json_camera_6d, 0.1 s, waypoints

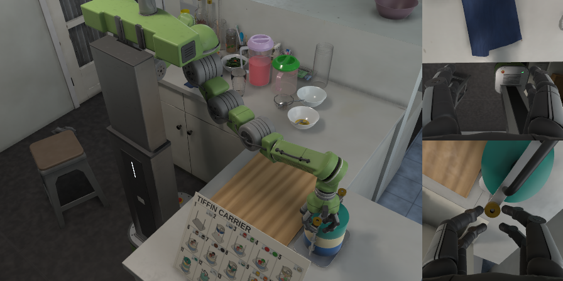R 336 265 1261, 4 75 66, 99 3 -10, 31, tips 18 -23 146, 18 24 146, -18 19 145, -18 -19 145. L -111 -392 2122, 4 75 66, 75 42 -52, 126, tips 18 74 147, 18 -74 147, -18 -74 147, -18 74 147. Base. Camera 1253, -5 -75 -66
{"right": {"position": [0.336, 0.265, 1.261], "rotation": [0.096, -0.661, 0.745, 0.994, 0.031, -0.101], "gripper": 0.031, "thumb": [0.018, -0.023, 0.146], "index": [0.018, 0.024, 0.146], "middle": [-0.018, 0.019, 0.145], "ring": [-0.018, -0.019, 0.145]}, "left": {"position": [-0.111, -0.392, 2.122], "rotation": [0.664, -0.517, 0.541, 0.746, 0.415, -0.520], "gripper": 0.126, "thumb": [0.018, 0.074, 0.147], "index": [0.018, -0.074, 0.147], "middle": [-0.018, -0.074, 0.147], "ring": [-0.018, 0.074, 0.147]}, "base": [0.000, 0.000, 0.000]}

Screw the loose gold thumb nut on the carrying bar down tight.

{"right": {"position": [0.344, 0.264, 1.262], "rotation": [-0.377, -0.599, 0.706, 0.925, -0.277, 0.259], "gripper": 0.030, "thumb": [0.018, -0.023, 0.146], "index": [0.018, 0.023, 0.146], "middle": [-0.018, 0.022, 0.146], "ring": [-0.018, -0.022, 0.146]}, "left": {"position": [-0.111, -0.392, 2.122], "rotation": [0.664, -0.517, 0.540, 0.746, 0.415, -0.521], "gripper": 0.126, "thumb": [0.018, 0.074, 0.147], "index": [0.018, -0.074, 0.147], "middle": [-0.018, -0.074, 0.147], "ring": [-0.018, 0.074, 0.147]}, "base": [0.000, 0.000, 0.000]}
